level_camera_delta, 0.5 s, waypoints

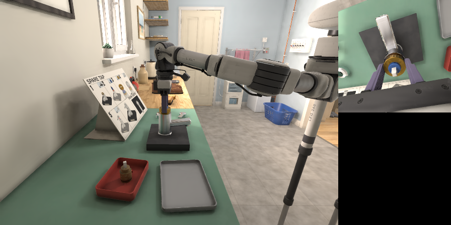R -16 237 715, 0 100 0, -7 0 -100, 47. Camera 383, 0 34 94, 100 -1 0

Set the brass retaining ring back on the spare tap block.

R499501500500500500515
